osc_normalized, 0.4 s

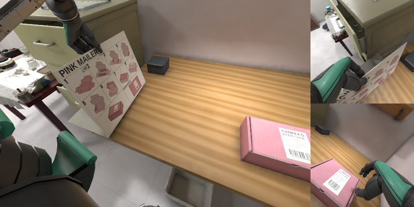R 519 -262 192, 23 24 -94, 88 36 31, 40, tips 15 19 124, 23 75 126, 6 74 125, -10 40 66, -21 39 60. L 415 541 294, 37 -31 -88, 5 -94 35, 0, tips 16 -38 124, 20 -51 126, 5 -49 125, -12 -45 121, -27 -49 110. Base. Head 35 39. Camera 122 49 504, 56 44 -70, 57 -82 -7

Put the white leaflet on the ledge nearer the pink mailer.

[0.000, 0.000, 0.000, 0.000, 0.000, 0.000, 0.16, 0.000, 0.000, 0.000, 0.000, 0.000, 0.000, 0.000, 0.000, 0.000, 0.000, 0.000, 0.000, 0.000, 0.000, 0.000, 0.041, -0.375, 0.056, 0.041, -0.011, -0.404, 1.00, 0.000, 0.000, 0.000, 0.000, 0.000, 0.000, 0.000, 0.000, 0.000, 0.000, 0.000, 0.000, 0.000, 0.000, 0.000, 0.000, 0.000, 0.000, 0.000, 0.000]
